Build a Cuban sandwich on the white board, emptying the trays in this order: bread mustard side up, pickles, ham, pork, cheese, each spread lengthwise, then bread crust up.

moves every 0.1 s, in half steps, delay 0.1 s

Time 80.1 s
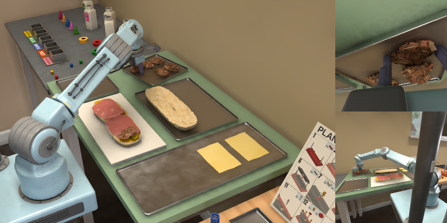C533 R465727673514599509448500585068e451659589

hold
hold
hold
hold
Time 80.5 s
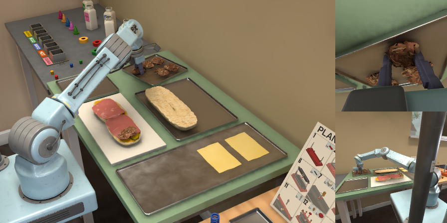C533 R465727673514599509448500585036e451659589

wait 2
R500482497
R500462493500504500500
R497446467500516500500e514450469
R493446438500530500500e527428447
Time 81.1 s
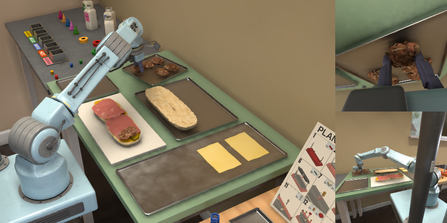C533 R465721672515599509450500587036e451654586

R492452410500542500500e529412430
R487462394500548500500e525410423
R485474385498554501500e520416417
R486478373498558501500e513418415
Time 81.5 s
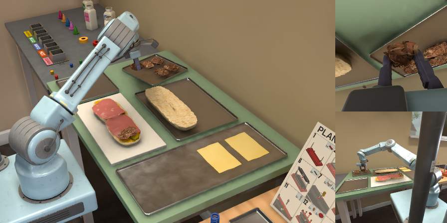C533 R463712652517598504479499598036e457635570

R486482370498558501500e507422414
R485488368498558501500e500428414
R483492369498560501500e494434416
R485494368500560500500e487438417
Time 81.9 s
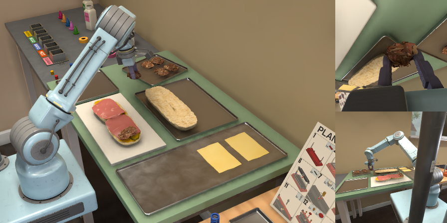C533 R461709624517599497522500598036e458619551

R484494367500560500500e480440417
R485498365498560501500e474444419
R485502368498560501500e469450420
R485504368498560501500e463452422
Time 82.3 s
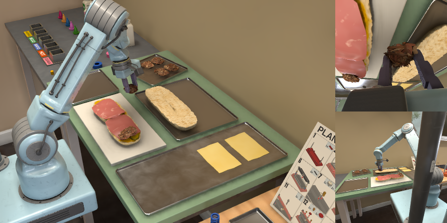C533 R458708595514598490562499578036e452607533

R486506370498558501500
R486510370498558501500
R488518389500544500500
R490526414500526500500
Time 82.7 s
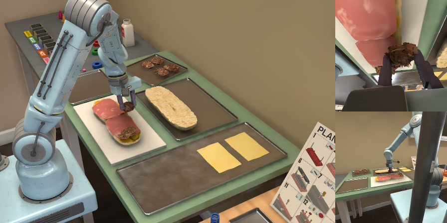C533 R455710567508598485589500546036e443598520

R494530449
R499532478500502500527
R496524495
R492510499
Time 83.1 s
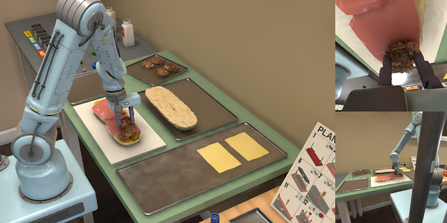C533 R453716558507599484592500539041e444599520

R488500497
R488498494
R492500496
hold
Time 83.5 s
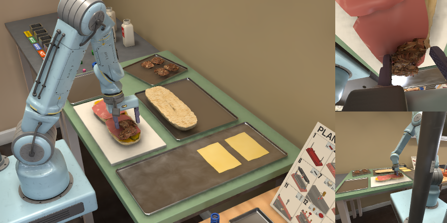C533 R451716557507599484592500539063e443598520

hold
R500482503
R502466509498498501507
R514462537497486500500e498498494
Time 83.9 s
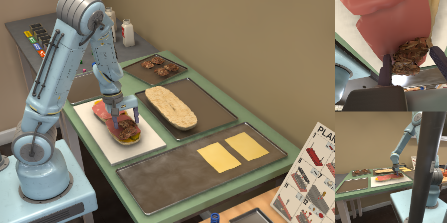C533 R451714558507598484592500539063e440597518

R529468571497470500500e525514516
R539476601496454498500e543528540
R543484616496446495500
R546490623496444495500
